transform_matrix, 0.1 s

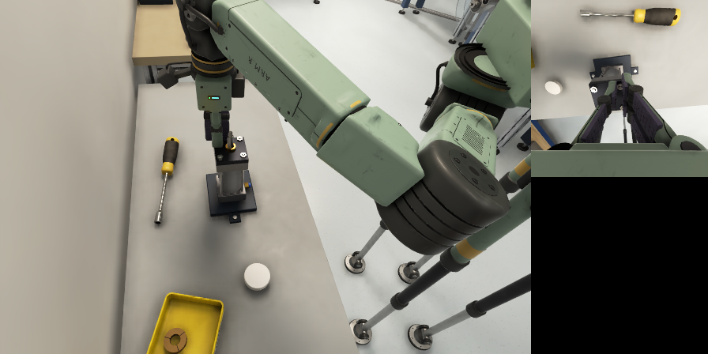R 678 92 163, 0 0 -100, 19 -98 0, 7. Base. Camera 575 513 584, 1 -63 -78, -99 -11 8
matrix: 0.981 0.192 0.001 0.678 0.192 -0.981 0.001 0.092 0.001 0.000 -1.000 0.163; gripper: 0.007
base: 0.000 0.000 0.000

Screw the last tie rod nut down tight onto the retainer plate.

matrix: 0.956 0.295 0.003 0.679 0.295 -0.956 -0.004 0.091 0.002 0.004 -1.000 0.163; gripper: 0.015
